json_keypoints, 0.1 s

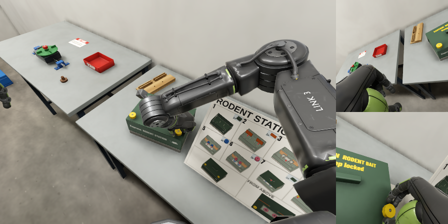R 429 -121 122, 1 0 -100, 41 -91 1, 26, tips 13 25 124, 24 67 125, 6 65 125, -10 42 56, -22 42 51. L 434 332 334, 0 0 -100, -94 34 0, 11, tips 15 -29 124, 15 -65 126, 6 -44 74, -10 -40 66, -21 -39 59. Base. Camera 99 -13 625, 64 -13 -76, -20 -98 0
{"right": {"points": [427.2, -120.6, 241.9, 419.0, -99.7, 121.8, 438.2, -141.9, 122.1], "thumb": [13.4, 24.6, 124.3], "index": [23.7, 66.6, 125.1], "middle": [5.9, 65.2, 124.8], "ring": [-10.3, 41.5, 56.2], "little": [-21.9, 41.9, 51.2]}, "left": {"points": [433.4, 331.0, 453.6, 419.3, 336.8, 333.5, 448.3, 326.3, 333.6], "thumb": [15.4, -28.6, 124.2], "index": [15.3, -65.2, 125.7], "middle": [6.3, -43.6, 74.2], "ring": [-10.1, -40.0, 66.0], "little": [-21.4, -38.8, 59.3]}, "base": [0.0, 0.0, 0.000]}

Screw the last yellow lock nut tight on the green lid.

{"right": {"points": [427.2, -120.8, 241.9, 407.8, -101.3, 121.8, 449.1, -139.9, 122.1], "thumb": [14.4, 20.6, 124.3], "index": [23.6, 71.6, 125.1], "middle": [5.9, 72.5, 124.8], "ring": [-10.3, 40.5, 62.2], "little": [-21.9, 40.9, 54.2]}, "left": {"points": [433.0, 330.7, 453.7, 419.1, 336.5, 333.7, 447.7, 326.2, 333.8], "thumb": [15.4, -28.4, 124.2], "index": [15.1, -65.3, 125.7], "middle": [6.3, -43.5, 74.1], "ring": [-10.2, -40.0, 65.8], "little": [-20.7, -38.9, 58.5]}, "base": [0.1, 0.1, 0.000]}
